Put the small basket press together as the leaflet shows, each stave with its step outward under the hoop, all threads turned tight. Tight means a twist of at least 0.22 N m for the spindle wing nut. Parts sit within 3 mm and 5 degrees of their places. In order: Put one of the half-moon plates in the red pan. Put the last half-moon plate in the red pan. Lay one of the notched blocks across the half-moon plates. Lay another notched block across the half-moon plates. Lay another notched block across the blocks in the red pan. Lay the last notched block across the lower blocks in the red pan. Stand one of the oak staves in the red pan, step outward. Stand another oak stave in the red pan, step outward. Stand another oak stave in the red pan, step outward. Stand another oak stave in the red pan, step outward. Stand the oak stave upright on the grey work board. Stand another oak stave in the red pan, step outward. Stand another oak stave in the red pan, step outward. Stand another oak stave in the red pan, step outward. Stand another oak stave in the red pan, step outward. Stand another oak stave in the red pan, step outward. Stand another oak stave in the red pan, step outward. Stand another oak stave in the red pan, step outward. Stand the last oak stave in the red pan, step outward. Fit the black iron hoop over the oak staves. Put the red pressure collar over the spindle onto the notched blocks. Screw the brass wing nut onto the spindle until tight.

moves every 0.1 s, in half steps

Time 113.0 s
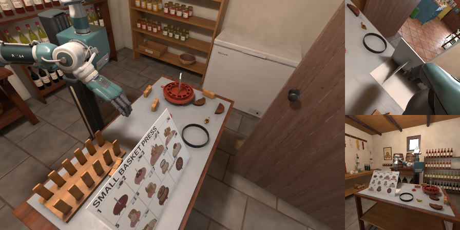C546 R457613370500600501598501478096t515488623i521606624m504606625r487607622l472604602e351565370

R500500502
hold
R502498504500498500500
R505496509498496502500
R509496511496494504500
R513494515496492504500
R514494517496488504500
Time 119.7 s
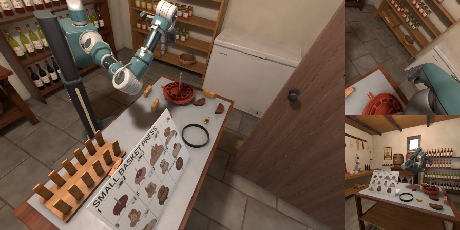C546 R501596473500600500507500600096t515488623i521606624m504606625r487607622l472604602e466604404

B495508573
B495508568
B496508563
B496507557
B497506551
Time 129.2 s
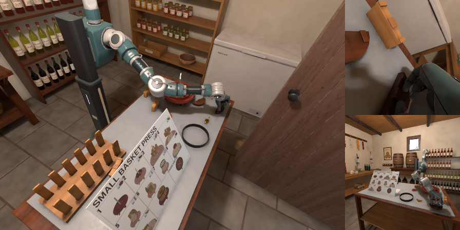C546 R597679447528595483546502589009t517530607i518564608m506543574r490540566l478539560e494634435

Rt501506497i501495497r500500497
Rt501507498i501493498m500500497r500500497l501500497
Rt501506498m500500497r500500497
Rt501507498i501493499m500500497r500500497l501500497
Ri501493498m500500497r500500497
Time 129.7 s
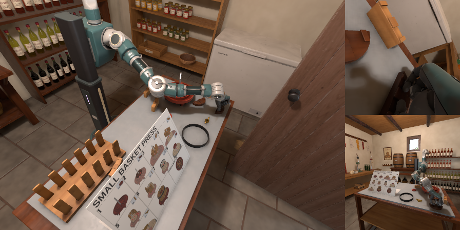C546 R597679446528595483546502589007t517531605i518563606m506543569r490540562l479539556e494634435

Rm500500497r500500497l500500498
Rm500500497r500501497l500500498
hold
Rm500500497r500501498l500501498
R494506501
R487504505
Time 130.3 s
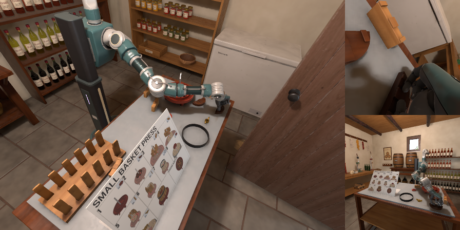C546 R597679446528594483546503589007t517531606i518563606m506543564r490541557l479540552e494634435

R477504510m500501499r499501499l500501499
R464504517
R458504520
R458502522m500501500r500501499l500501499
R464502519
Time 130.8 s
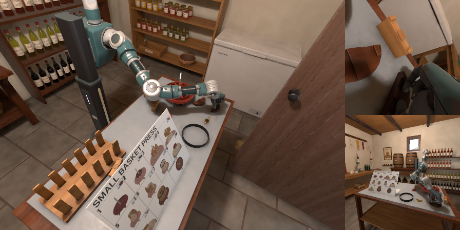C546 R590679450528594482547503588007t517531606i518563606m506544563r490542557l478541551e486637430

R473502514t501509496i501492497r500501499e483504488
R483502506
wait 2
Rt502508496
Rt501504498i501496499
Rt500499500i500500501
Ri500501500
Rt500498500i500502500
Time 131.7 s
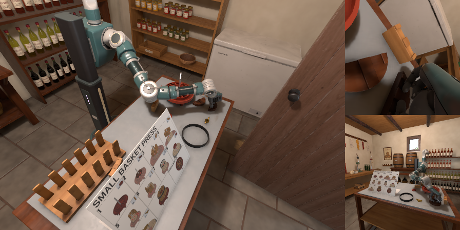C546 R586679452528595483546503589008t517531606i518563607m506545563r490543556l478542551e483638428

Rt500497500i500503500
Rt500496500i500504500
Rt500494501i499508500m500499505r500499502l500499501
Rt500495500i499509501m500498507r500498506l501498505
Ri498508501m500498508r500499504l500498504
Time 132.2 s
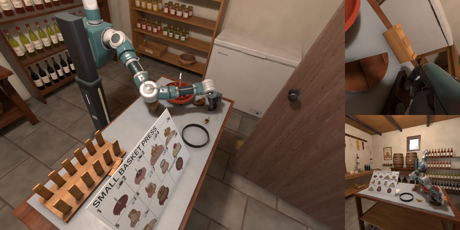C546 R586679452527595483546503589017t516525606i517570607m506544567r490542558l478541552e483638428

Ri499504501m500500506r500499507l501498506
R498500502t500498500
R498498502t501500500i500500501m500501503r500499505l501499504
R498494502t500503500i500497500m499500500r500500501l501500501
R500486502t501506499i501494499m500500497r500500497l501501498
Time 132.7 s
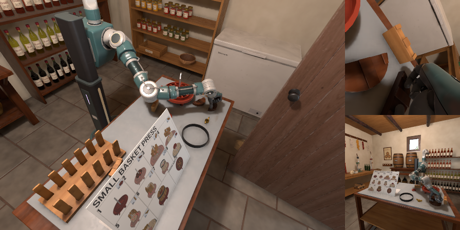C546 R586679452527595482546503589019t517524606i517572607m506544574r490540565l479539559e483638428

R500476502502500502500t500507498i501494498r500500497l501500497
R498470502505500509500t500498501i500500501m500500502r500500502l500500502
R498474500510500519500r500500502l500500502
R500482502515502530500t500495501m500500503r500500502l500500503
R500490502519502536500r500500501l500500501
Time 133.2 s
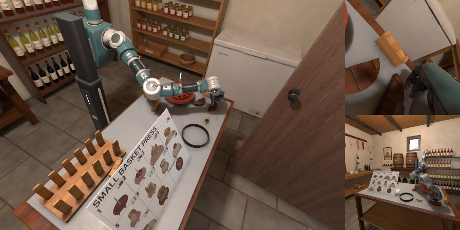C546 R585673452515598489547503588017t517524607i517570608m506544574r490540565l479539559e489633430

R500494502519500536500t500499500i500501500
R498496502515500530500
R498496502510500521500
R496496502505500513500
R496496502502500504500
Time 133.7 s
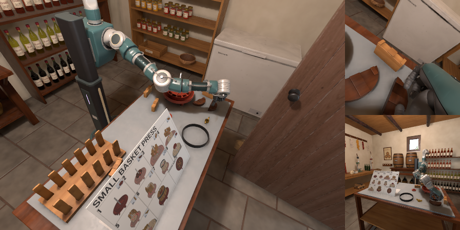C546 R585672453492600501546503589018t517524606i517571608m506544574r490540566l479539560e500626438

hold
hold
R498510502500498500500
R498522502500496500500
R498528502500496500500
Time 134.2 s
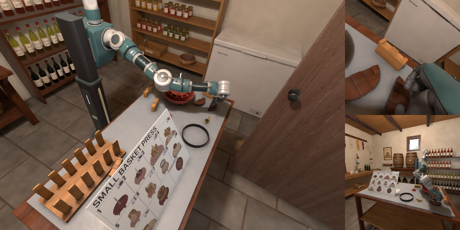C546 R585675453490600502545503589018t517524606i517571608m506544574r490540566l479539560e501626439

R496526502
R496520504
R494512501
R494506501
hold
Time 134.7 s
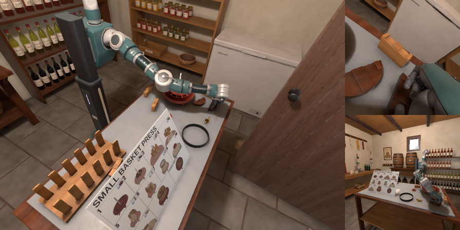C546 R585679453491600502544503590018t517524606i517571607m506544574r490540566l479539560e501627440

R496504502
hold
hold
hold
Rt500506500i500495501
Rt500511500i501490501
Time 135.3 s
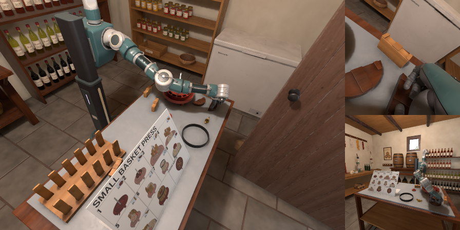C546 R585679453491600502544502590015t517526607i517568608m506544574r490540566l479539560e502627441

Rt500508500i500496500
Rt500502499i500498499m500500499r500500499l500500499
Rt501504497i501496497m500500497r500500497l501500497
Rt501505497i501494497
Rm500500497r500500497l501501497
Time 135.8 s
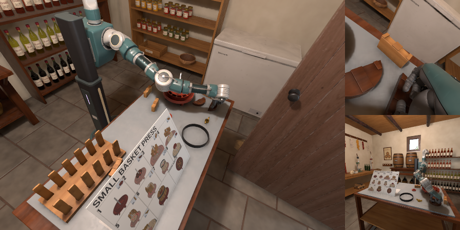C546 R585679453491600502544502590007t517531606i518563606m506544572r490540563l479539557e502627441

Rt501507497i501494499m500500497r500500497l501500497
Rm500500497
Rt501507497i501493498m500500497r500500497l500500498
Rt501508497m500500497l500500498
R494502499i501493498m500500497r500501497l500500498
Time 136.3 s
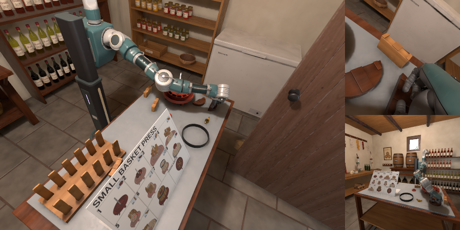C546 R585679453491600502544502590007t518531606i518563606m506544567r490540559l479539553e502627441

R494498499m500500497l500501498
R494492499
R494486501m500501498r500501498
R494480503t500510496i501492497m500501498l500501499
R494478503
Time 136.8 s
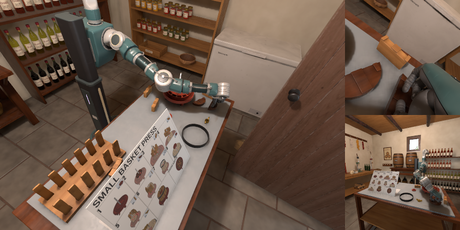C546 R585676453491600501544503590007t518532607i518563608m506545563r490542556l478541551e501627440

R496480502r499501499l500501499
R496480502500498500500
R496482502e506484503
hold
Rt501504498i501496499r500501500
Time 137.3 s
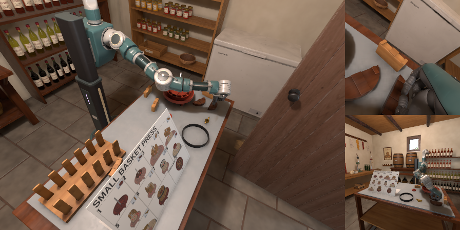C546 R585673453491600501543503590000t518540603i519555604m506545563r490542556l478541551e501625439

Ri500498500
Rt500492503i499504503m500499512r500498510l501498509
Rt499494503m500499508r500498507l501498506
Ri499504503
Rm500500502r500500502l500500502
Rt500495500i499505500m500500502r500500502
